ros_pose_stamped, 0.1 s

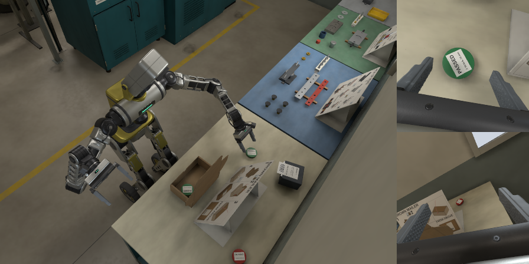R 415 -428 423, 97 6 -24, -1 -96 -28, 110. L 606 310 76, 64 0 -77, 0 -100 0, 92. Base. Camera 877 -606 1444, -33 47 -82, 77 64 6
right_pose: {position: {x: 0.4147, y: -0.4280, z: 0.4234}, orientation: {x: -0.784, y: 0.090, z: -0.605, w: 0.107}}
right_gripper: {position: 0.1100}
left_pose: {position: {x: 0.6064, y: 0.3101, z: 0.0757}, orientation: {x: 0.940, y: 0.001, z: 0.340, w: 0.002}}
left_gripper: {position: 0.0922}
base: {forward: 0.0000, left: 0.0000, turn_left: 0.000}

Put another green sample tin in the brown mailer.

right_pose: {position: {x: 0.4149, y: -0.4279, z: 0.4234}, orientation: {x: -0.784, y: 0.090, z: -0.605, w: 0.107}}
left_pose: {position: {x: 0.6162, y: 0.3121, z: 0.0537}, orientation: {x: 0.940, y: 0.001, z: 0.340, w: 0.002}}
base: {forward: 0.0002, left: 0.0000, turn_left: 0.000}
